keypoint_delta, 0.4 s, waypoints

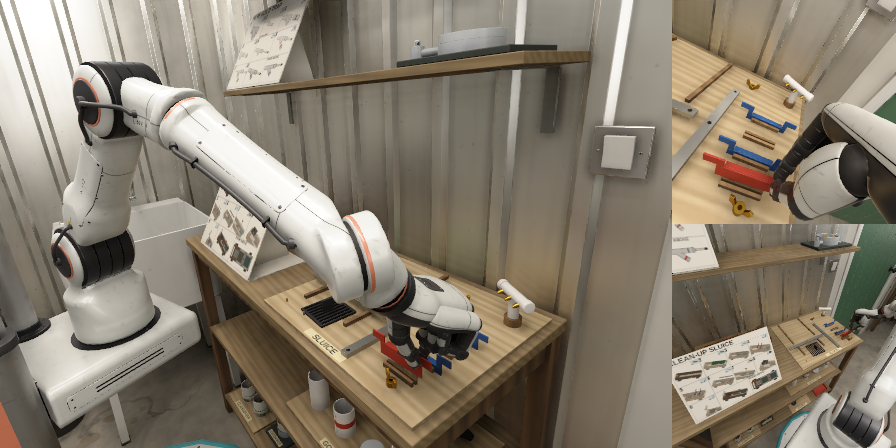R 104 407 502, -3 98 18, 87 -7 49, 0, tips 22 57 176, 23 76 178, 9 64 90, -15 60 80, -31 59 73. Base. Camera 483, -2 33 94, 100 7 0

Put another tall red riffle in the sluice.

R484429630498501494510503488t502518493i503482493m500499500r500500500l501499501 B500500500
